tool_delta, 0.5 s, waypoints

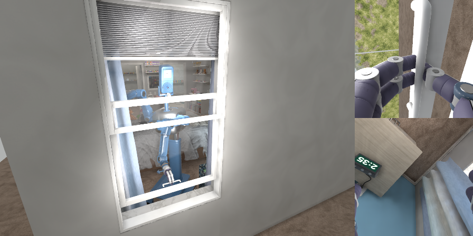R -524 459 1458, 0 100 1, 92 0 -39, 126, tips 0 -75 146, 12 74 147, -12 74 147. L -71 834 1112, 36 42 -83, -16 91 38, 0, tips 0 12 146, 12 -1 144, -12 -2 144. Camera 1700, -1 27 96, 100 3 0

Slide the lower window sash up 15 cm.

R503497499500500500500 L501500497500500499500t500502500i500498500m500498500
